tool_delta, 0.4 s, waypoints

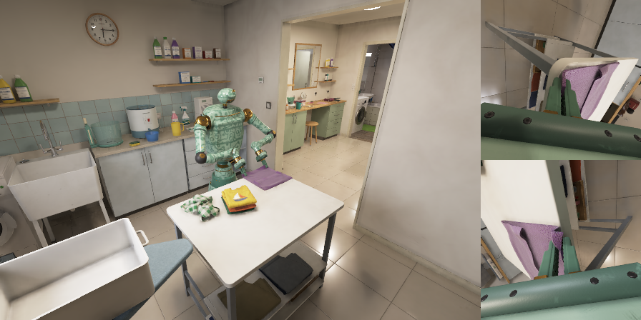R 24 822 1595, 41 74 -53, -46 68 57, 9. L 212 820 1743, 41 74 -54, 46 -68 -57, 3. Base. Camera 1637, -1 40 92, 100 2 0

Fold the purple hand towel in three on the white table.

R500501499500500500495 L500499499500500500499 B500500500
